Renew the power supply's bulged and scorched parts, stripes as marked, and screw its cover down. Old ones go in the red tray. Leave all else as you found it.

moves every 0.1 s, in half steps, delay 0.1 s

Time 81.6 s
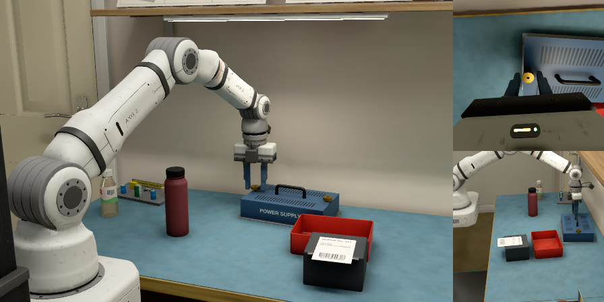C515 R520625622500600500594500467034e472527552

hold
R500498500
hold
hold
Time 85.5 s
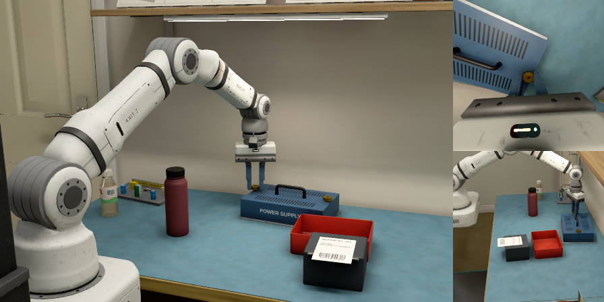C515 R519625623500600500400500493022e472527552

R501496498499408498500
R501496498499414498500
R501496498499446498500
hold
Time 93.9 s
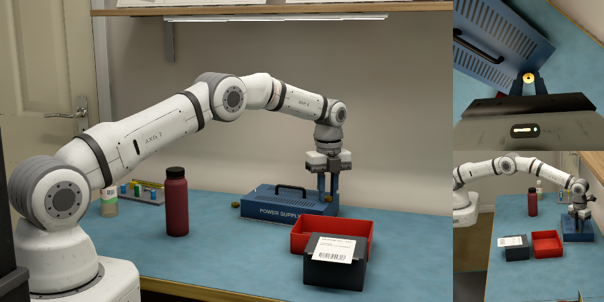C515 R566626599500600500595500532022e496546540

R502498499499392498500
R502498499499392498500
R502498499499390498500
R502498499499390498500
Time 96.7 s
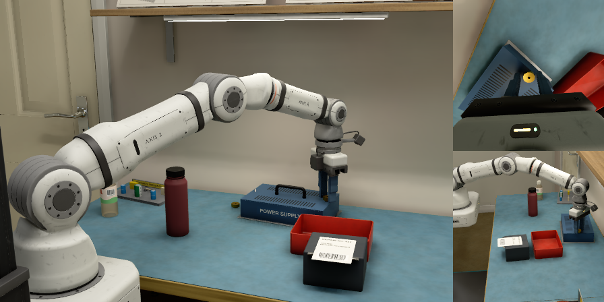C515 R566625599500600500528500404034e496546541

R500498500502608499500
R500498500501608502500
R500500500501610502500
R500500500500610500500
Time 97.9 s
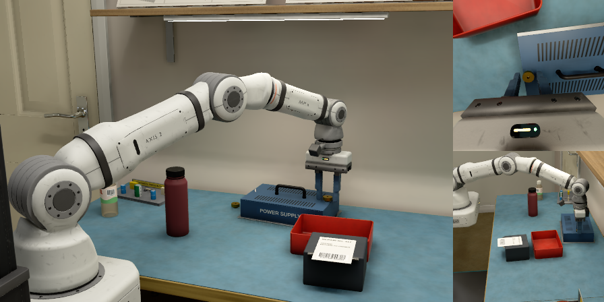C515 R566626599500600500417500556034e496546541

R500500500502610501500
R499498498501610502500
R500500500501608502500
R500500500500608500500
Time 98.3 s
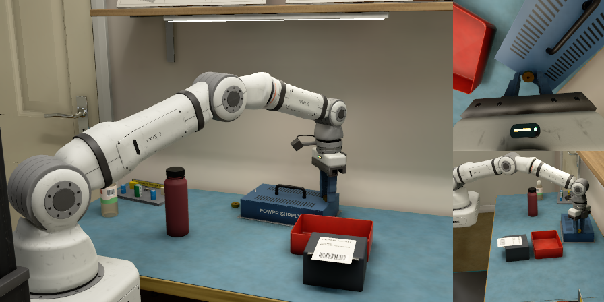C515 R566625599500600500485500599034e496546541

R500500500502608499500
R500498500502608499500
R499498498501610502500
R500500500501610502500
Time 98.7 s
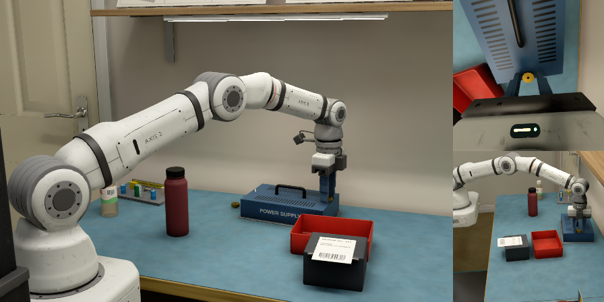C515 R566625599500600500562500579034e496546541

R500500500502608499500
R500500500502608499500
R500498500500608500500
R500500500501608502500
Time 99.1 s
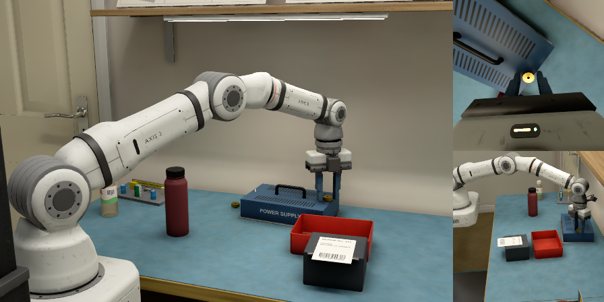C515 R566625599500600500600500508034e496545540

R500500500501602502500
R499498498500564500500
hold
hold
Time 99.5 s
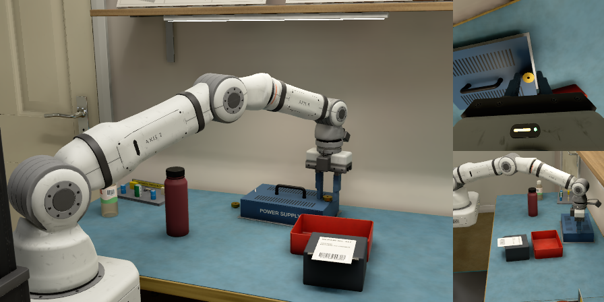C515 R566625599500600500582500443034e496546541

R500500500500500500466
hold
hold
hold
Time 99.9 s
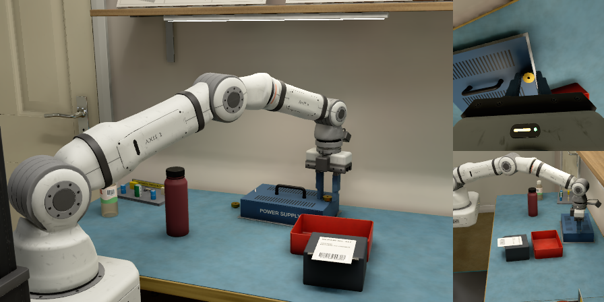C515 R566625599500600500582500442027e496546541

hold
hold
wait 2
R500498500500454500500
R500498500500410500500
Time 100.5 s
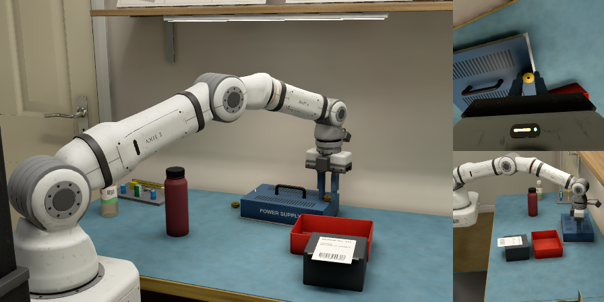C515 R566625599500600500584500446023e496546541

R500498500499394498500
R500498500499392498500
R500498500499390498500
R500498500499390498500
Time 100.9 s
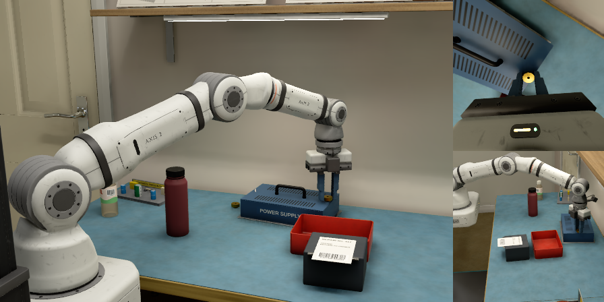C515 R566625599500600500597500523023e496546541

R500498500499392498500
R500498500499392498500
R500498500499390498500
R500498500499390498500
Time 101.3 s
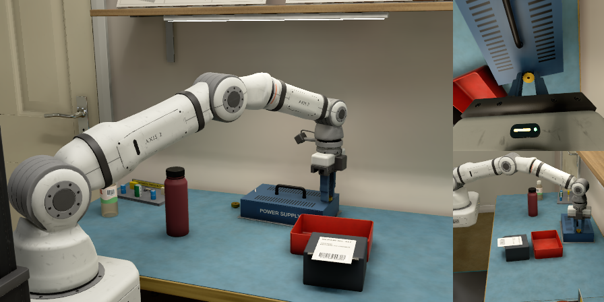C515 R566625599499600500549500587023e496546540

R500498500499392498500
R500498500499392498500
R501498502499392498500
R501498502499390498500
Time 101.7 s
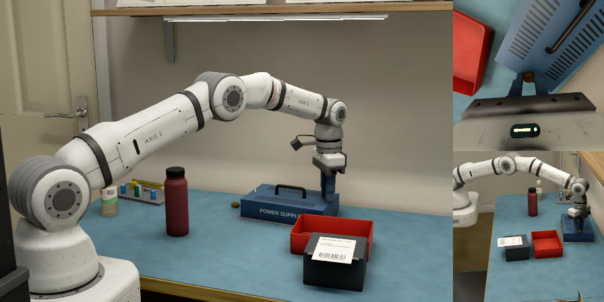C515 R566625599500600500470500595023e496545540

R501498502499390498500
R501498502499392498500
R501498502499392498500
R501498502499390498500
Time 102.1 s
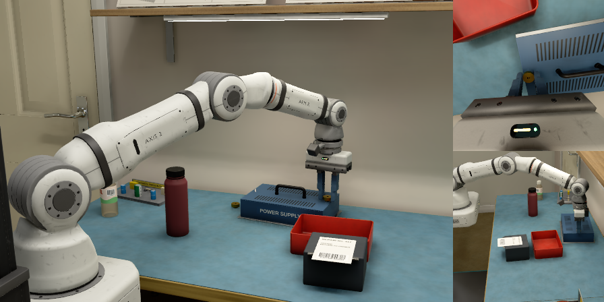C515 R566625598500600500410499543023e496545540

R501498502499390498500
R501498502499392496500
R501498502499392496500
R501498502499390498500
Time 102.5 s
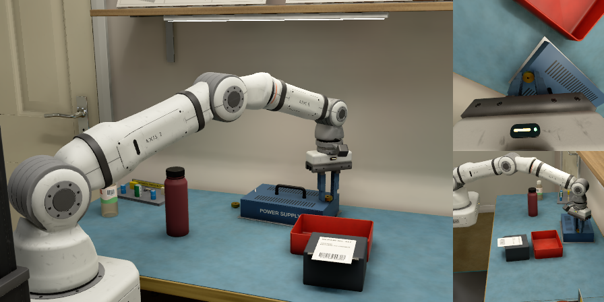C515 R566625598500600500407500463023e496546540

R499498502499390498500
R499498502499392498500
R499498502499392498500
R498498501500392500500
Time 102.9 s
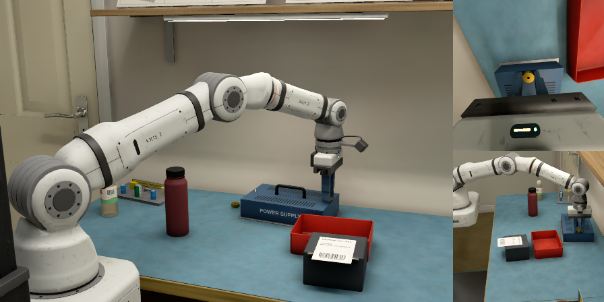C515 R566625599500600500464500407023e496546541

R498498501500390500500
R498498501500398500511
R498498501500438500500
R498498501500478500500
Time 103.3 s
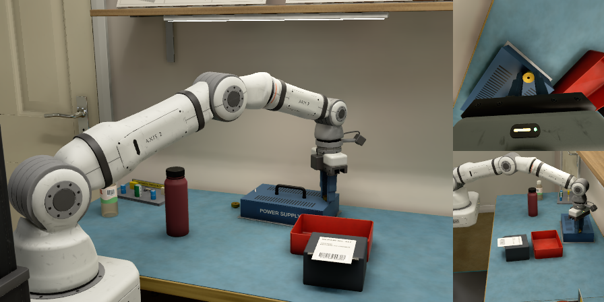C515 R566625599500600500538500407023e496546540

hold
R502500499500508500500
R501500498500546500500
R499500498500586500500
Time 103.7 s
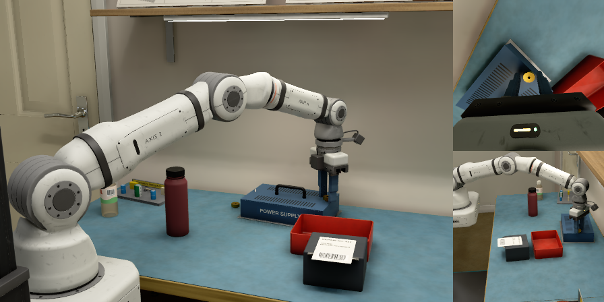C515 R566625599500600500536500407034e496546541

R500498500500606500500
R500500500501608502500
R500500500502608501500
R500500500502610499500
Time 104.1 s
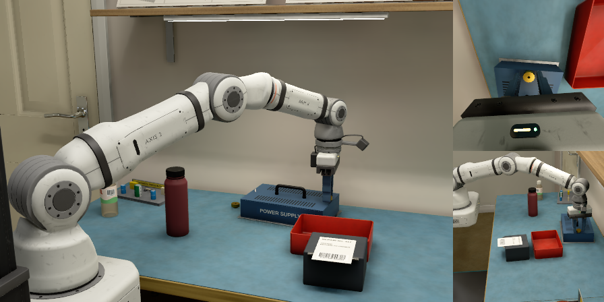C515 R566625599500600500460500408034e496546541

R500498500500610500500
R500500500501608502500
R499500498501608502500
R499498498500610500500
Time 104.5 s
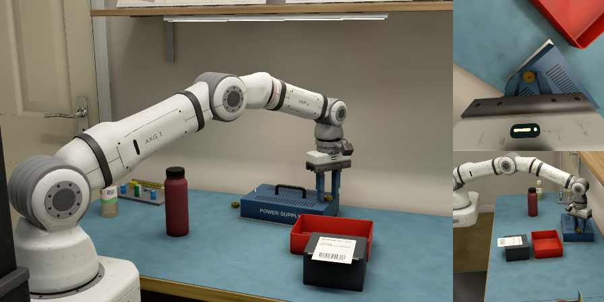C515 R566625599500600500405500467034e496546540

R500498500500610500500
R498500501501608502500
R500500500502608501500
R500500500502608499500
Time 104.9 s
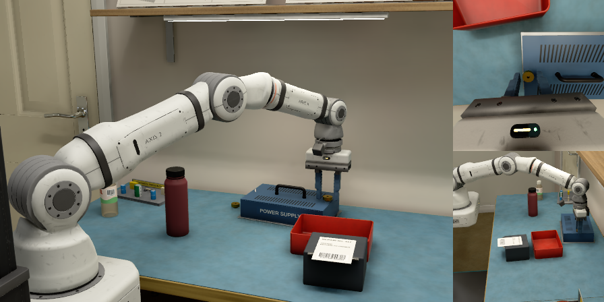C515 R566625599500600500412500547034e496546541

R499500498500608500500
R500500500501610502500
R500500500502610501500
R500498500502608499500
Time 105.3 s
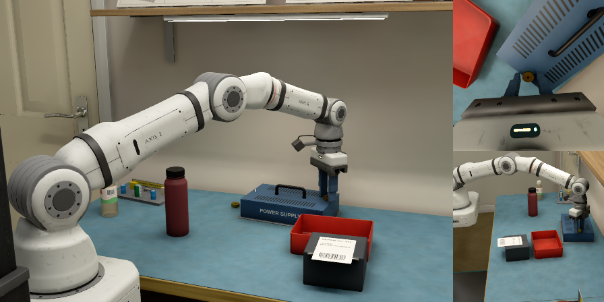C515 R566625599500600500475500597034e496546541

R500498500500608500500
R500500500501608502500
R499500498501608502500
R499498498502610499500
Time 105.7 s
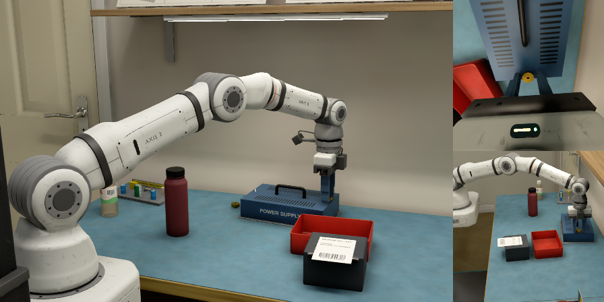C515 R566625599500600500554500584034e496546541

R500498500502610499500
R500500500501608502500
R500500500501608502500
R500500500500608500500
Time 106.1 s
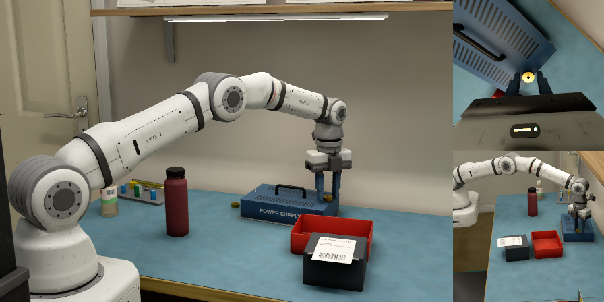C515 R566625599500600500598500518034e496546541

R500498500502610499500
R500500500502602499500
R500500500500562500500
R498500501500522500500
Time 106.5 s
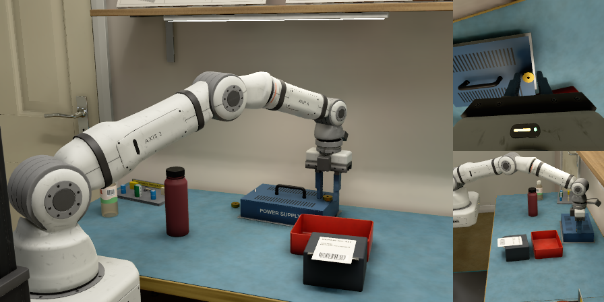C515 R566625599500600500584500446034e496545540

hold
R499498498500500500466
hold
hold
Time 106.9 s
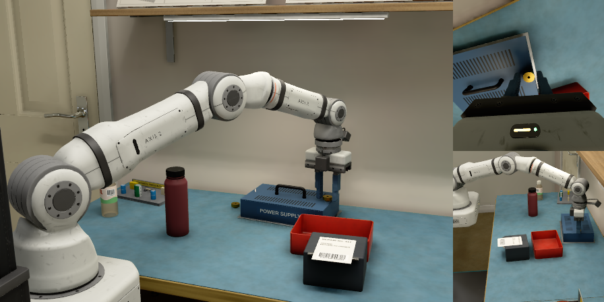C515 R566625599500600500581500442034e496545540

hold
hold
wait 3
R500498500500454500500
R500498500500408500500
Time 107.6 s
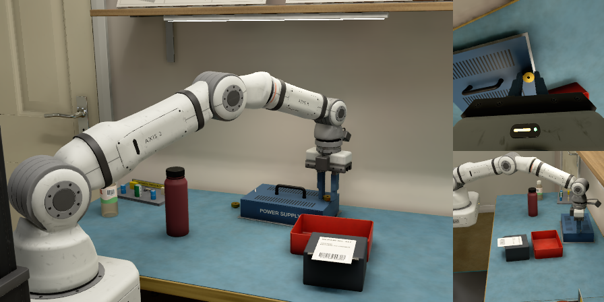C515 R566625599500600500582500442024e496545540

R500498500500392500500
R500498500499392498500
R500498500499392498500
R500498500498392499500
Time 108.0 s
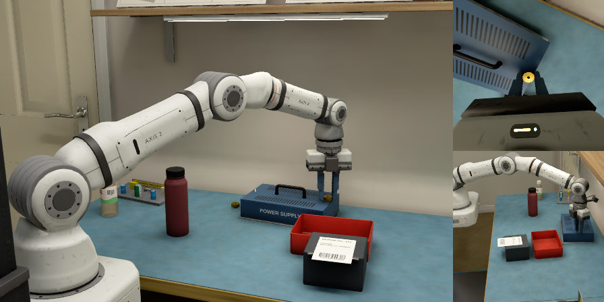C515 R566625599500600500599500513024e496545540

R500498500499390498500
R500498500499390498500
R500498500499392498500
R500498500499392498500
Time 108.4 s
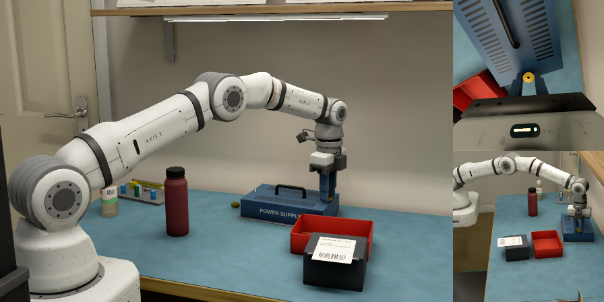C515 R566625599500600500558500582024e496546540

R500498500499390498500
R500498500499390498500
R500498500499392498500
R500498500498392499500
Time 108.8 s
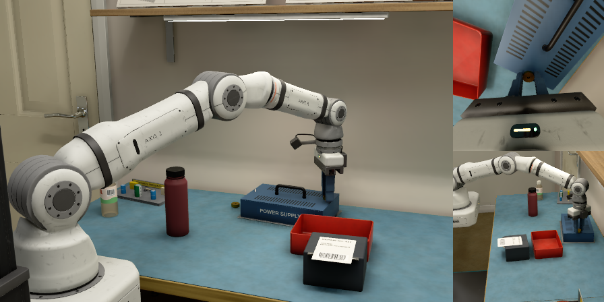C515 R566625599500600500479500598024e496545540

R500498500498390499500
R500498500498390499500
R500498500498392499500
R500498500499392498500
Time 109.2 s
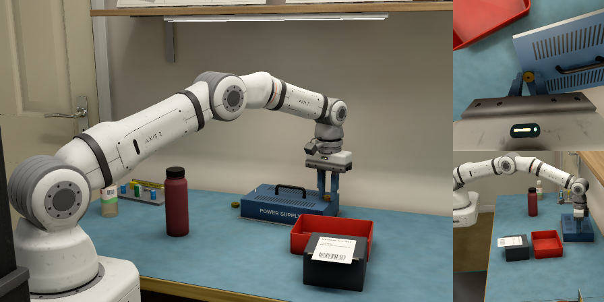C515 R566625599500600500414499551024e496545540

R500498500499390498500
R500498500499390498500
R500498500499392498500
R500498500499392498500
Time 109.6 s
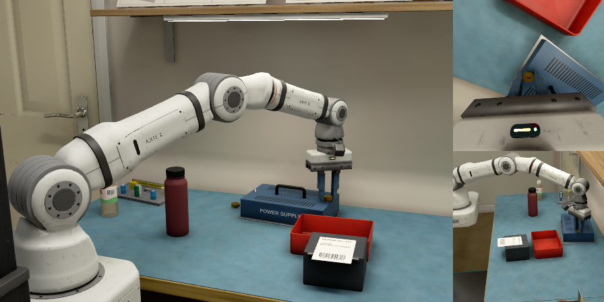C515 R566625599499600500404499472024e496546540

R500498500499390498500
R500498500499390498500
R500498500501392498500
R500498500501392498500
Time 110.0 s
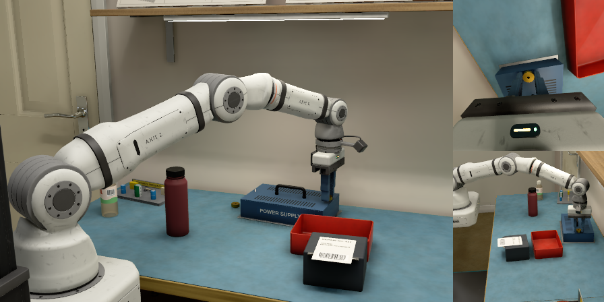C515 R566625599499600500455499410024e496546541

R500498500499392498500
R500498500500398500510
R500498500500436500500
hold
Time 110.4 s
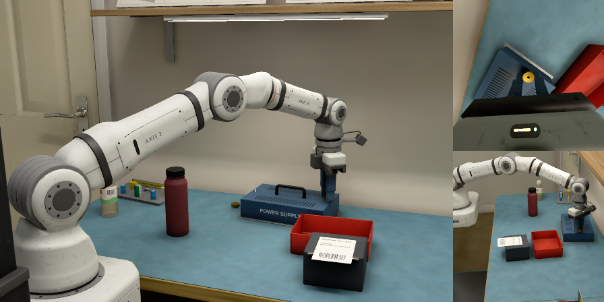C515 R566625599500600500533500406024e496546540

hold
R500500500500508500500
R500500500500544500500
R500500500500586500500
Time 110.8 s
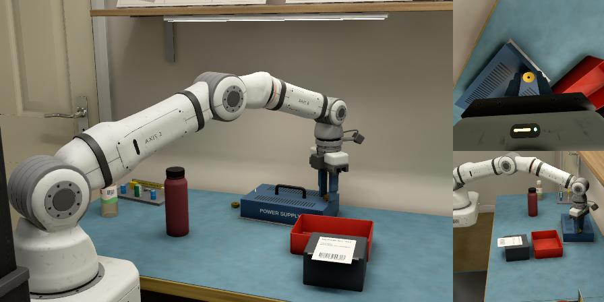C515 R566625599500600500540500408034e496546540

R500500500502606499500
R500498500502608499500
R499498498501608502500
R500500500501610502500
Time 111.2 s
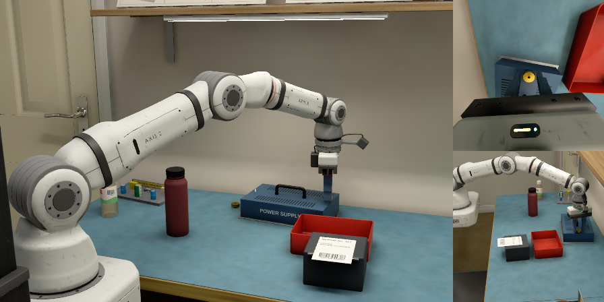C515 R566625599501600500470500405034e496545540

R500502500500610500500
R500498500500608500500
R499498498502608501500
R499500498502610501500
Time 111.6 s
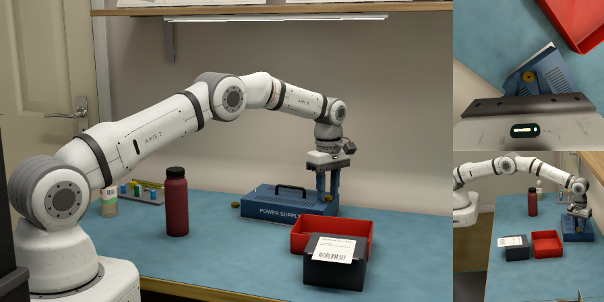C515 R566625599500600500409500458034e496546541

R500498500500610500500
R498500501500608500500
R498500501501608502500
R500498500502608501500
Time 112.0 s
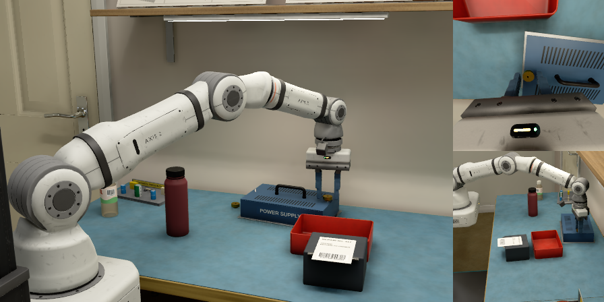C515 R566625599500600500407500538034e496545541

R502500499500608500500
R499500498500610500500
R500500500502610501500
R500498500502608501500
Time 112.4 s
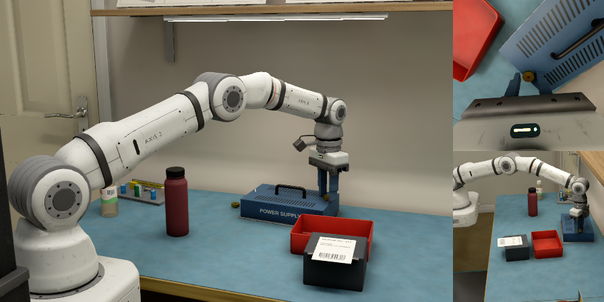C515 R566625599500600500465501594034e496545541

R499500498501608502500
R500500500500608500500
R500500500500608500500
R500498500502610499500
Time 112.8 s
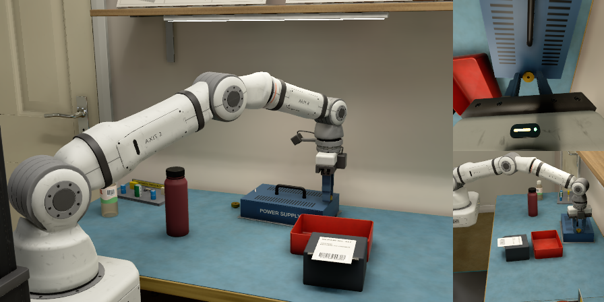C515 R566625599500600500544500590034e496546541

R500498500502610499500
R500498500502608501500
R500500500501608502500
R499500498501608502500
